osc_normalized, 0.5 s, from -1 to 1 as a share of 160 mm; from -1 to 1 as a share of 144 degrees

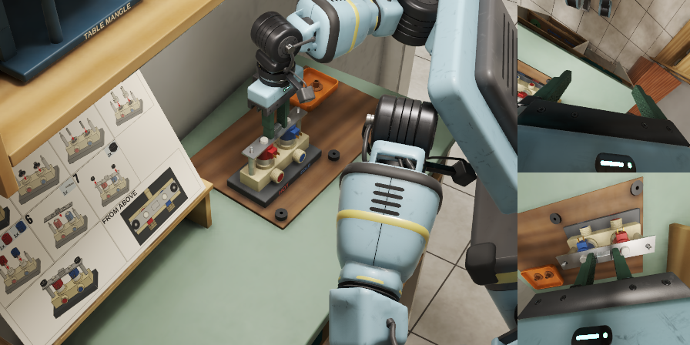R 580 -216 132, 0 0 -100, 40 92 0, 31. L 331 155 301, 0 0 -100, 0 100 0, 110. Base. Camera 320 846 1110, 19 -68 -71, -97 -26 -1

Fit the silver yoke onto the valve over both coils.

[0.000, -0.002, 0.099, 0.000, 0.000, 0.000, 0.43, 0.000, 0.000, 0.000, 0.000, 0.000, 0.000, -1.00, 0.000, 0.000, 0.000]
